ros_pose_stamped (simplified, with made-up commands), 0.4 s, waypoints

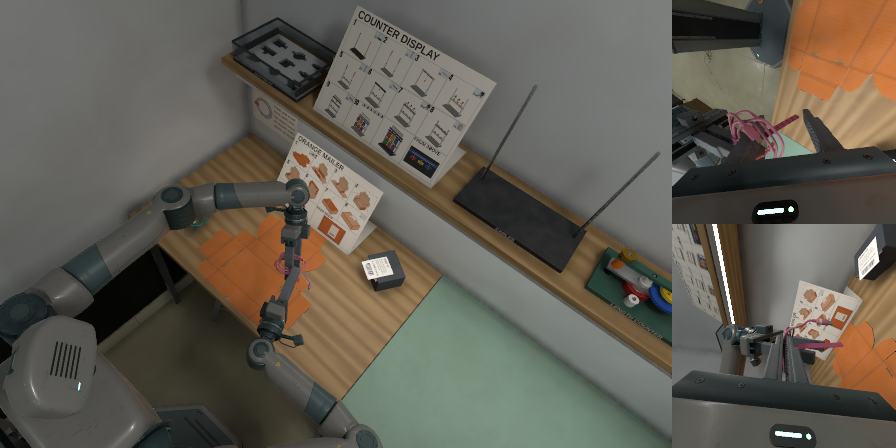R 634 -49 1141, 93 37 0, 0 -1 -100, 6. L 663 -16 1071, -42 -35 -84, 79 32 -53, 70. Base. Camera 148 -442 2308, 49 29 -82, 63 -77 11
right_pose: {position: {x: 0.6343, y: -0.0494, z: 1.1410}, orientation: {x: -0.588, y: 0.395, z: -0.396, w: 0.584}}
right_gripper: {position: 0.0060}
left_pose: {position: {x: 0.6627, y: -0.0165, z: 1.0706}, orientation: {x: -0.516, y: -0.807, z: 0.274, w: 0.085}}
left_gripper: {position: 0.0697}
base: {forward: 0.0000, left: 0.0000, turn_left: 0.000}

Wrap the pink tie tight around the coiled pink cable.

right_pose: {position: {x: 0.6342, y: -0.0494, z: 1.1412}, orientation: {x: -0.587, y: 0.395, z: -0.395, w: 0.585}}
right_gripper: {position: 0.0055}
left_pose: {position: {x: 0.6628, y: -0.0166, z: 1.0705}, orientation: {x: -0.516, y: -0.807, z: 0.274, w: 0.085}}
base: {forward: 0.0000, left: 0.0002, turn_left: 0.000}
